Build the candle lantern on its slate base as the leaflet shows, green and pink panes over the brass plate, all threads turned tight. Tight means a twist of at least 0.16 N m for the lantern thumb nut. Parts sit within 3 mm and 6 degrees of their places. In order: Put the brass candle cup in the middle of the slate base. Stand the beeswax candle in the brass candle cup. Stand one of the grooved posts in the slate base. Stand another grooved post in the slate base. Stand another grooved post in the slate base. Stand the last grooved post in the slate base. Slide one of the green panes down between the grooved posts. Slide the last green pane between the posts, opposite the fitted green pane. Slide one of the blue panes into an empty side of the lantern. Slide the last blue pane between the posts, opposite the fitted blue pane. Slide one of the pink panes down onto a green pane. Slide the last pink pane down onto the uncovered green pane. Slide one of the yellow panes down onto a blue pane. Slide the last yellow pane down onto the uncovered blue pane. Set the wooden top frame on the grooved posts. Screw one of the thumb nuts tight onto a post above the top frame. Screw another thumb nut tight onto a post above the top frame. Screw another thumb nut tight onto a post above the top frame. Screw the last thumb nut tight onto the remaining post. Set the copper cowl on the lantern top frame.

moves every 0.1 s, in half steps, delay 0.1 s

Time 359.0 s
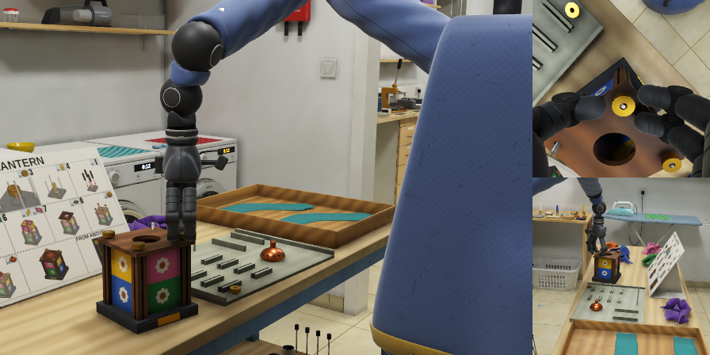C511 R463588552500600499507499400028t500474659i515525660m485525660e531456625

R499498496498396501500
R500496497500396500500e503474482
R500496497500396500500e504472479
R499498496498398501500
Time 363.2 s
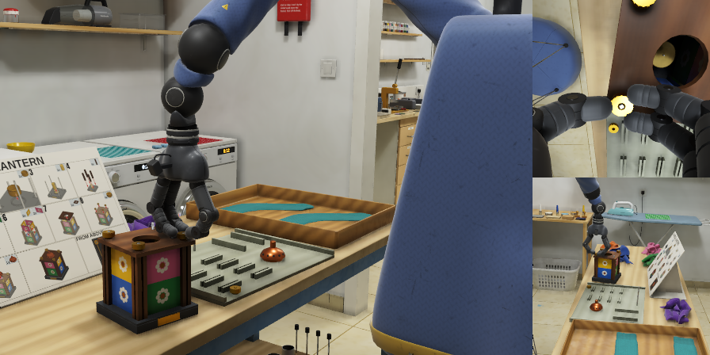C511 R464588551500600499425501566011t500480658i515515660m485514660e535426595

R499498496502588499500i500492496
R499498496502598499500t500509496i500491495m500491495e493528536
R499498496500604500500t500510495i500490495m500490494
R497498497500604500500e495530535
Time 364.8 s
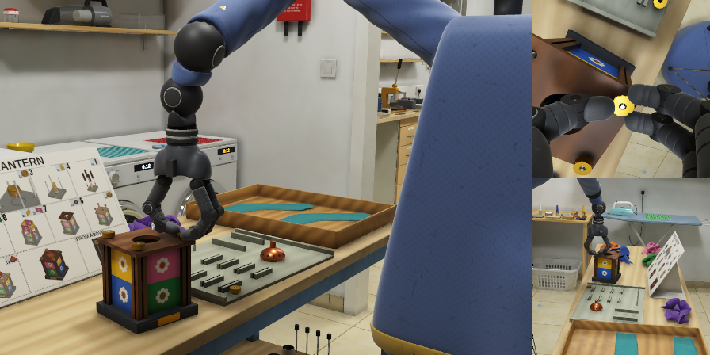C511 R463588551500600499590500457010t500482658i515515661m485515661e532448619

R499500498500580500500
R499498498500558500500
R499498498500546500500e499514511
R499498498500542500500
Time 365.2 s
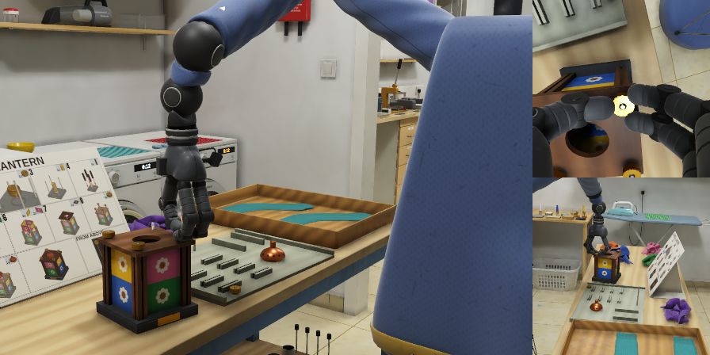C511 R463588552500600499555499417010t500482658i515515661m485515661e532453623

R499498498500542500500
R499498498502542499500m500487492
R499498498502532499500
R499498498500522500500
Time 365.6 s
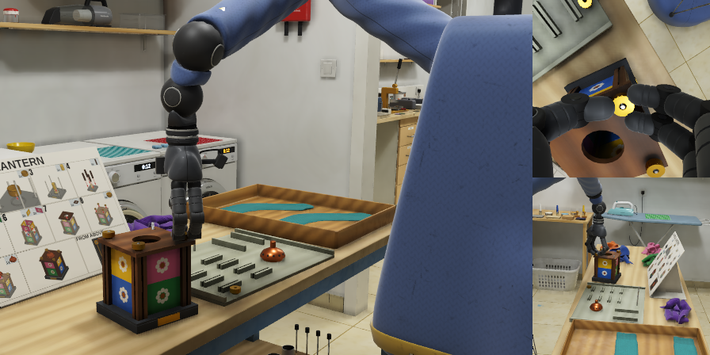C511 R463588552500600499524499403010t500482658i515515661m485515661e532455625

R499498498501516502500
R500498497500496500500
hold
hold
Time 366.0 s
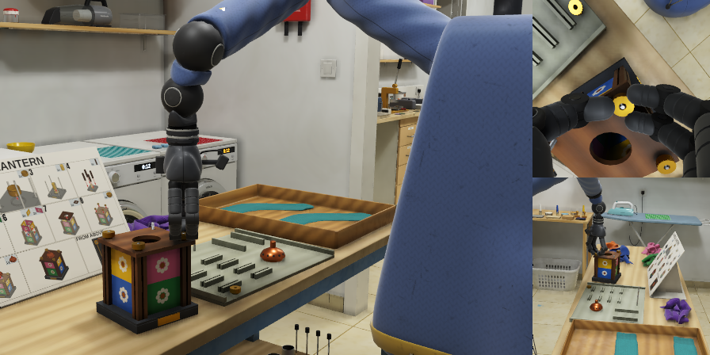C511 R463588552500600499515499401010t500482658i515515661m485515661e531456626

hold
hold
R500498497502528499500t500508497i500490494m500489493
R500498497502552499500t500506498i500491494m500490494e496514508
R500498497500544500500t500507497i500491494m500489493
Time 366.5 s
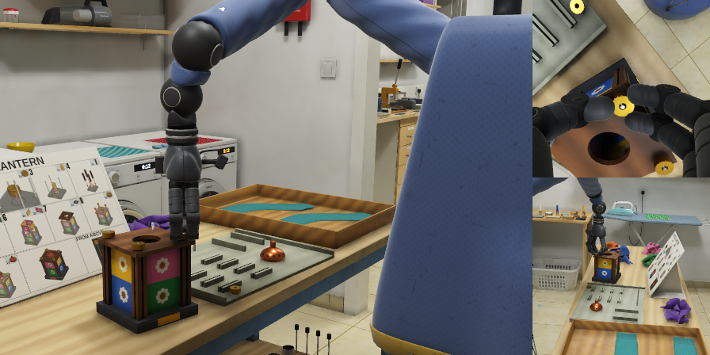C511 R463588552500600499511499401010t500482658i515514661m485515661e531457626

Rt500509496i500490493m500487492
Rt500510496i500490493m500486492
Rm500485492
R499498498500502500500
R499498498500514500500i500489493
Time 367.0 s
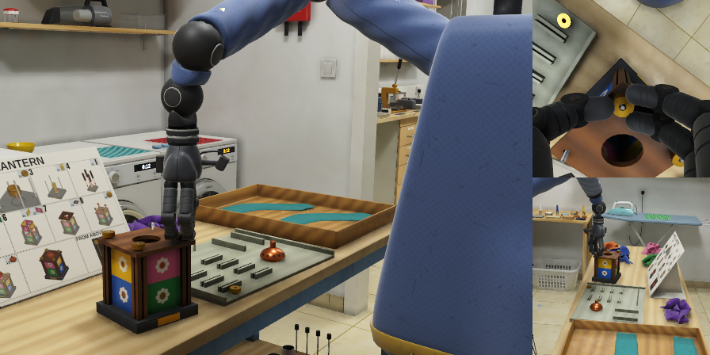C511 R464588552500600498492498400010t500482658i515513661m485516661e531458627

R500498497502526499500
R499498498502520499500
hold
R499498498
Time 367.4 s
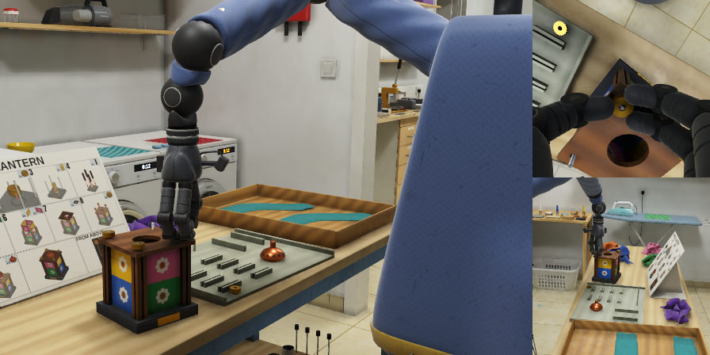C511 R464588552501600499481499402010t500482658i515512660m485516661e531459627

R499498498500502500500
hold
R499498498500504500500
R499498498500520500500
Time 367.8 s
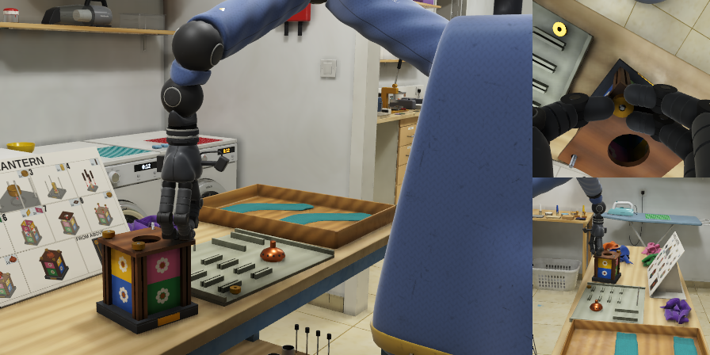C511 R464588552500600499480499402010t500482658i515512660m485516661e531459627

R499498498500536500500
R499498498500528500500i500492493m500484490e500506503
hold
Ri500494495
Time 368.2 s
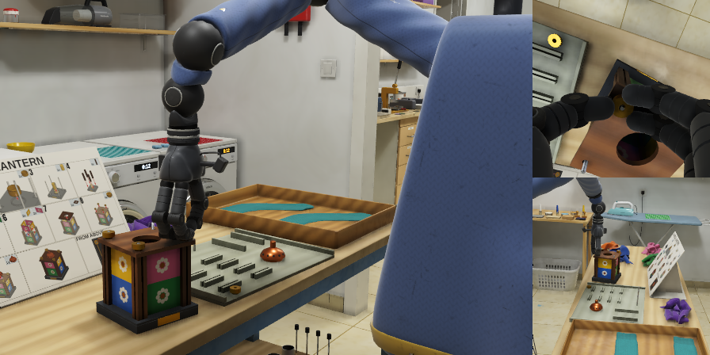C511 R464587551500600499464499407009t500482658i515510660m485516662e531460628

R497498500500502500500
hold
R497498500500504500500
R499498498502514499500
R499498498502526499500
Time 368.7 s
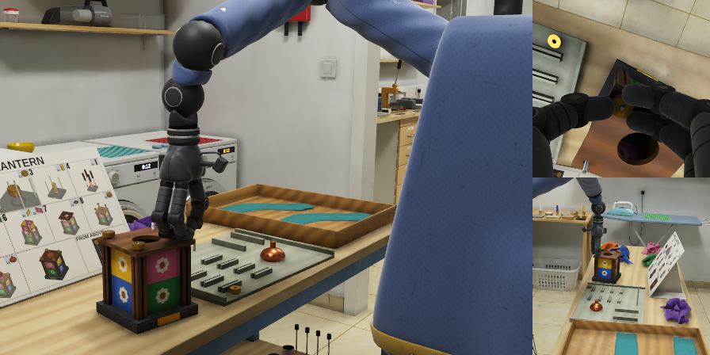C511 R464587551500600499463499407009t500482658i515510659m485516662e531460628

R497498500500520500500
R497498500500510500500
hold
Ri500496496m500483489
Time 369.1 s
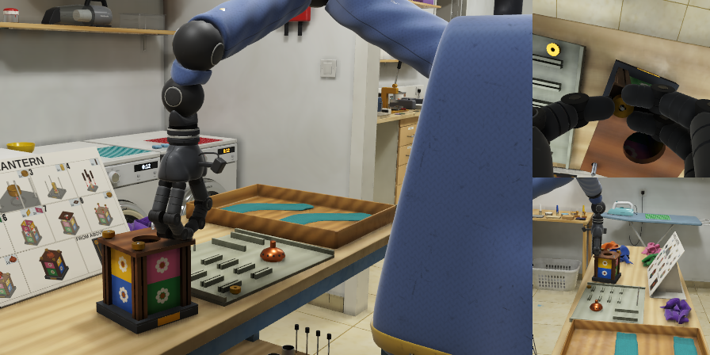C511 R464587551500600499452499412009t500482658i515509659m485517662e531461628

hold
R500498497500500500500
hold
hold
hold
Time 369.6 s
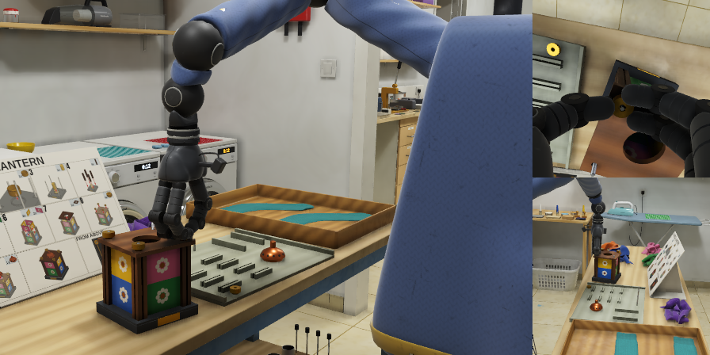C511 R464587551500600499453499412009t500482658i515510659m485517661e531461628

R500498497500500500500
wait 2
Ri500496497m500482488
Rt500509496i500497498m500485491
R500498497500502500500t500504498i500499499m500493496
R499498498500504500500t500499500i500501500m500501500
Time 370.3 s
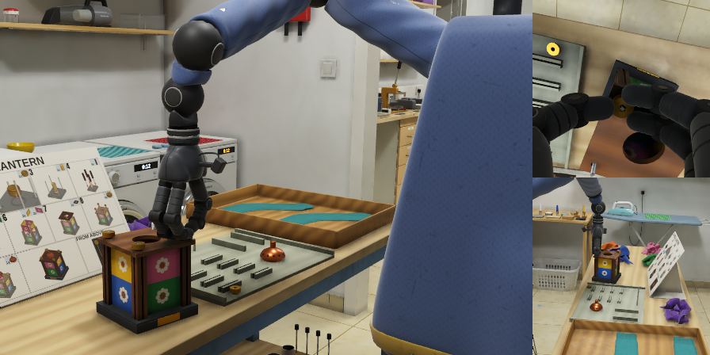C511 R464587551500600499453499412009t500482658i515510659m485517661e531461628

R497498500t500498500i500502500m500502500
Rt500497500i500504500m500503500
Rt500496500i500505500m500504500
Rt500493500i500514501m500507499
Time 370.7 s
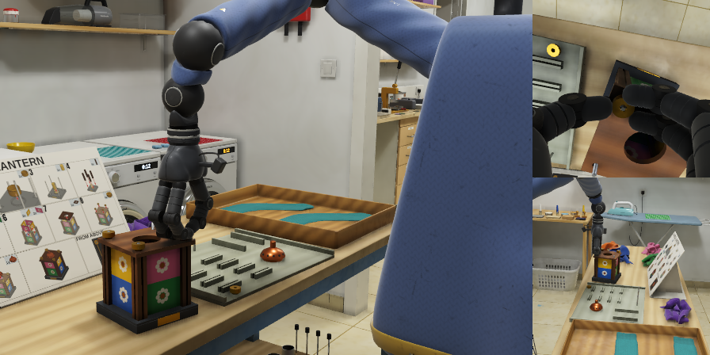C511 R464588552500600499452499412013t500479658i515511658m485520662e531461629

Rt500496500i500516501m500504499
Ri500517502m500502499
Ri500505501
Ri500499500
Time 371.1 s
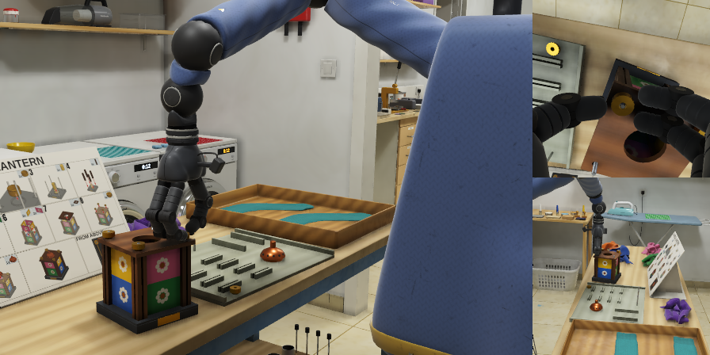C511 R464588552500600499452499412028t500475658i515525659m485524661e531461629

Ri500496500
hold
hold
hold
R500482497
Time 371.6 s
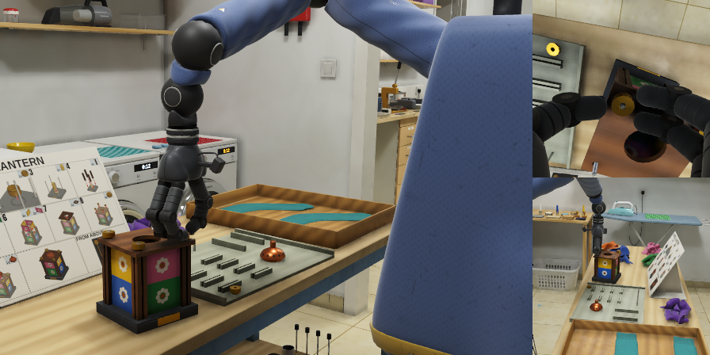C511 R464587552500600499452499412027t500475658i515524660m485524660e531461629

R500460497
R500430497
R502412496500498500500e531450490
R512436508500472500500e534456498
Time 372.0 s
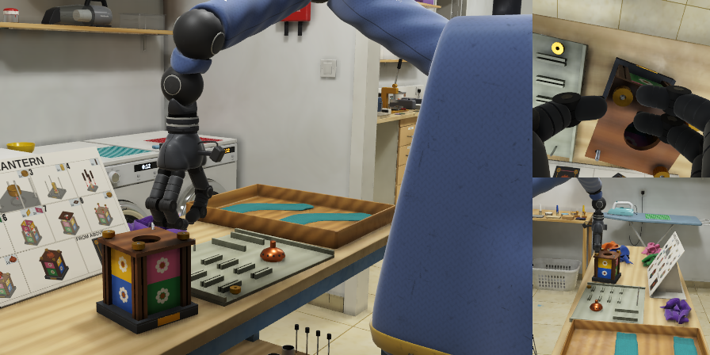C511 R464580552500600499452499413027t500475658i515523660m485524660e534457628

R526484523502438499500e532476510
R535528534500418497500e525500521
R533544535500414497500e520508522
R534552532500414500500e515512521
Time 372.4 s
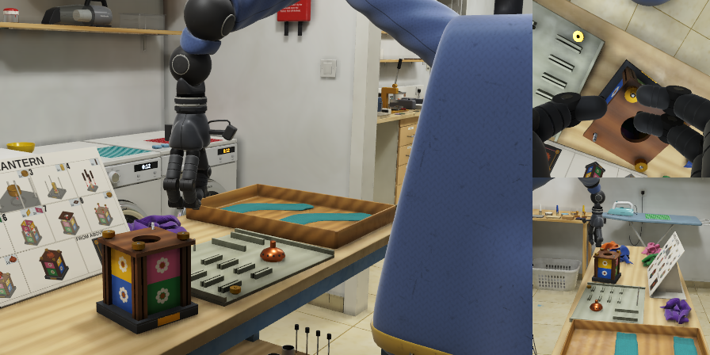C511 R468574556500600499486499401027t500475658i515523660m485524660e540451630

R532554530500414500500e514512520
R534554529500414500500e512514521
R533556528500412500500e509518521
R530554527500414500500e509518521
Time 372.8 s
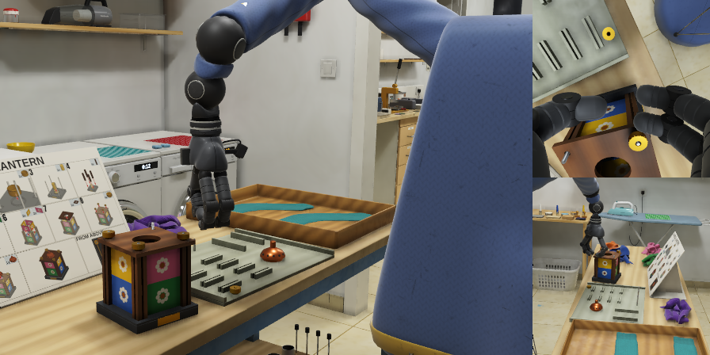C511 R475586563501600500547499412027t500475658i515523660m485524660e543453633

R530556527500414500500e508520519
R530558527500414500500e506522521
R530558527500414500500e505526522
R529558526500414500500e504526520
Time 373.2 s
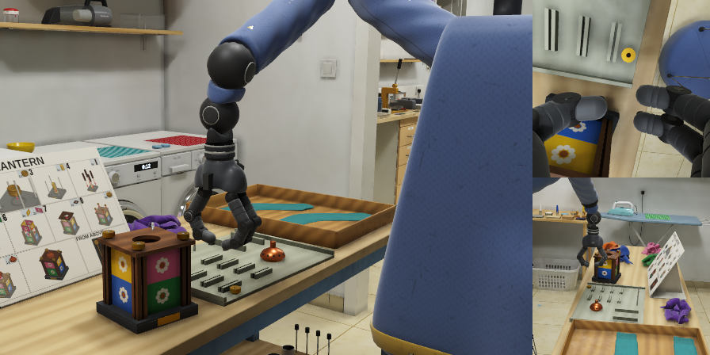C511 R481598570501600500590499456027t500475658i515523660m485524660e545456637

R526558523498414501500e503524516
R519554518498422501500
R513548510500436500500
R507528502500462500500
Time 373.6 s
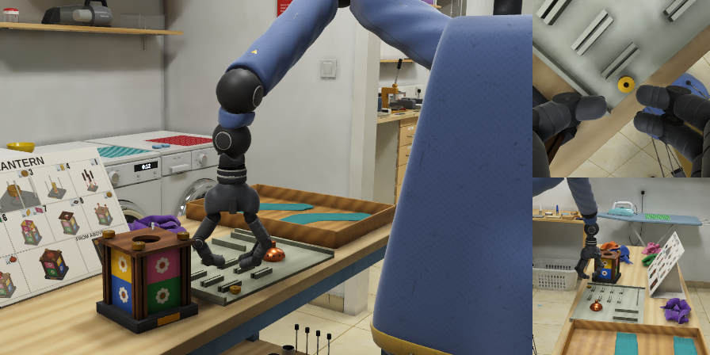C511 R486611575500600500599500515027t500475658i515523660m485524660e545461640

R503510500501484502500
hold
hold
hold
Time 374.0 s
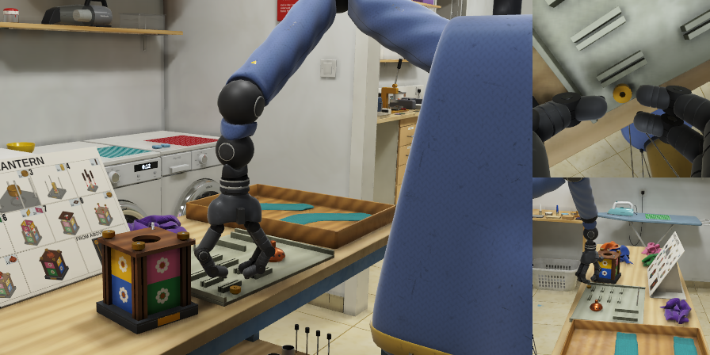C511 R487615576500600501595500532027t500475658i515523660m485524660e544463641

hold
hold
hold
R502496499
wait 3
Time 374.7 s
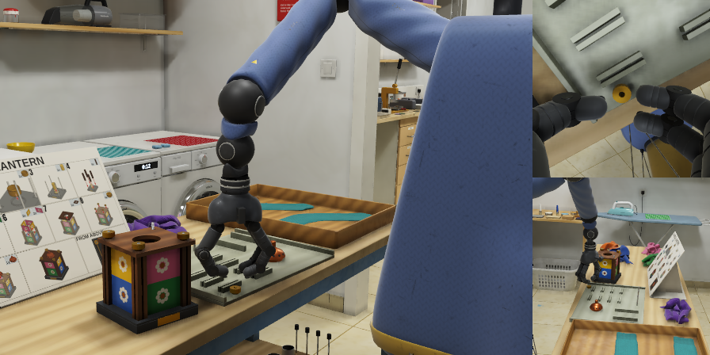C511 R487615576500600501595500532027t500475658i515523660m485524660e544463641

R499512496
R499524496
R499532496499502498500
R500526497e488522504
R500516497500500500500
